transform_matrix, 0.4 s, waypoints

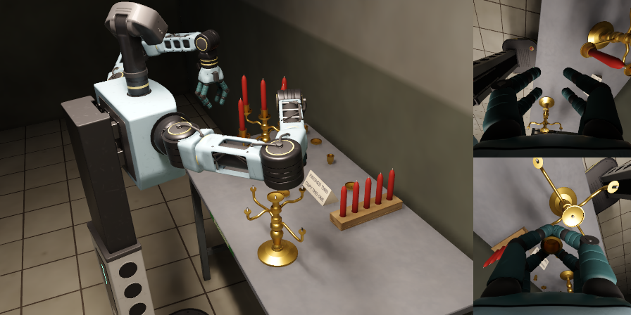R 394 -242 1072, 2 0 -100, -80 60 -1, 0, tips 20 -5 130, 19 6 130, -19 7 130, -19 -8 130. L 382 217 1140, 0 0 -100, 100 2 0, 32, tips 18 24 131, 19 -24 131, -19 -24 131, -19 24 131. Base. Camera -322 -1250 1828, 41 77 -50, 86 -50 -7
right matrix: -0.604 -0.797 0.015 0.394 -0.797 0.604 0.001 -0.242 -0.010 -0.011 -1.000 1.072; gripper: 0.000; thumb: 0.020 -0.005 0.130; index: 0.019 0.006 0.130; middle: -0.019 0.007 0.130; ring: -0.019 -0.008 0.130
left matrix: -0.017 1.000 -0.004 0.382 1.000 0.017 0.000 0.217 0.000 -0.004 -1.000 1.140; gripper: 0.032; thumb: 0.018 0.024 0.131; index: 0.019 -0.024 0.131; middle: -0.019 -0.024 0.131; ring: -0.019 0.024 0.131
base: 0.000 0.000 0.000

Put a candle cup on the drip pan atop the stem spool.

right matrix: -0.315 -0.949 -0.002 0.348 -0.949 0.315 -0.001 -0.221 0.002 0.001 -1.000 1.069; thumb: 0.019 0.005 0.125; index: 0.019 -0.010 0.122; middle: -0.019 -0.010 0.122; ring: -0.019 0.008 0.122
left matrix: -0.017 1.000 -0.002 0.382 1.000 0.017 -0.001 0.217 -0.001 -0.002 -1.000 1.140; index: 0.019 -0.024 0.132; middle: -0.019 -0.025 0.131
